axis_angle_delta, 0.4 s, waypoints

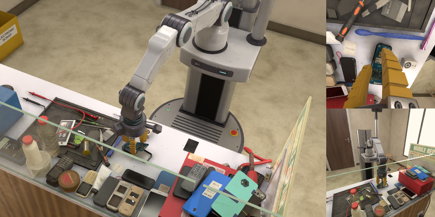R 615 -80 42, -4 1 -100, -92 -38 4, 46. Camera 1294 270 1049, -64 -24 -73, -40 91 6

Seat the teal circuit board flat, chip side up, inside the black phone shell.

position: 0.1 -0.1 -0.5; rotation: -0.18 0.20 0.96 0.2; gripper: 4.0
